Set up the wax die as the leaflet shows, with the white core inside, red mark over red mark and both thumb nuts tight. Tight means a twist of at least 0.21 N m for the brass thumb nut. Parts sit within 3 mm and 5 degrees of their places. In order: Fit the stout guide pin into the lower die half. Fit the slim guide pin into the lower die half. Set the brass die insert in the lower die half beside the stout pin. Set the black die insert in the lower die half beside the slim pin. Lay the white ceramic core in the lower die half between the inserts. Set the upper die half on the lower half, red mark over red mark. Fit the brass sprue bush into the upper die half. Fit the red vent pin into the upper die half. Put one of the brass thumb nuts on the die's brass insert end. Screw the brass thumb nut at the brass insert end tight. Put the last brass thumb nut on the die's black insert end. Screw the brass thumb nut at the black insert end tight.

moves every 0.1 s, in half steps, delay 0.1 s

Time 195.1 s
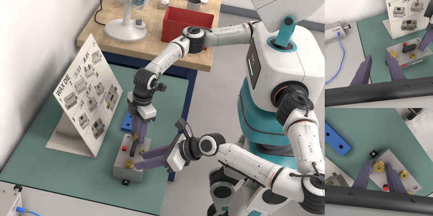C540 R510780527500600500550499413039e552706589 L512754474429565528537501593040e620700411

hold
hold
hold
hold
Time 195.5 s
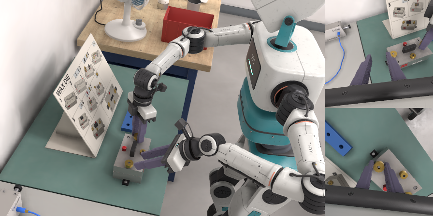C540 R510780527500600500550500414029e552706589 L512754474429565528537501593040e620700411

hold
hold
R500500500498546499500
R500500500498590499500
R500500500500606500500
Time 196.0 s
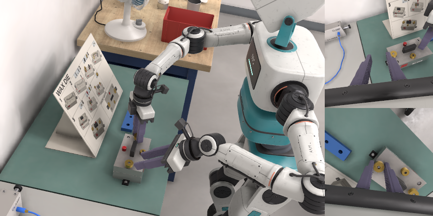C540 R510780527500600500529500404029e552706589 L512754474429565528537501593040e620700411

R500500500500606500500
R500500500500606500500
R500500500500606500500
R500500500500608500500
